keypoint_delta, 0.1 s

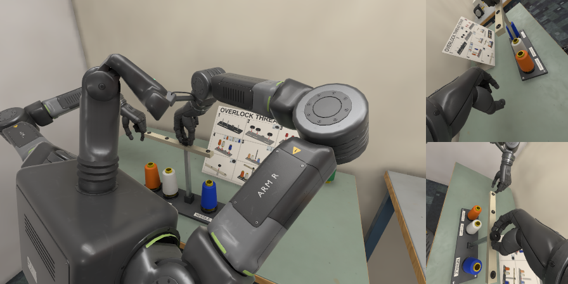R -80 330 626, 0 100 -1, -60 1 80, 19, tips 10 29 124, 24 62 125, 6 64 125, -10 41 57, -22 41 52. L -307 425 825, 0 100 0, -98 0 18, 17, tips 15 -25 124, 15 -70 126, 6 -43 74, -9 -40 66, -21 -39 59. Base. Camera 1333, 1 47 88, 100 -1 0

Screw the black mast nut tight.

R499499500482500508519500492t509526491i498488495m500489495r500501499l500500500 L499500500505500499496500501t500501500i500500499m500500500r500500499l500500500 B500500500
